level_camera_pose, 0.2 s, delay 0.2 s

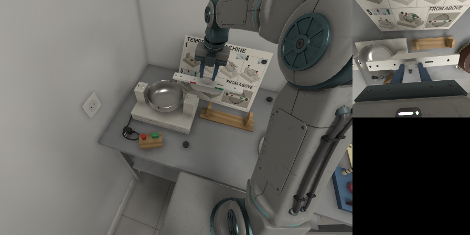R 123 442 499, 0 100 0, 95 0 -31, 37. Base. Camera 719, 0 83 56, 100 0 0
R531610375500600500595500469037 B500500500

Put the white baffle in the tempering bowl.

R506610379500600500595500470000
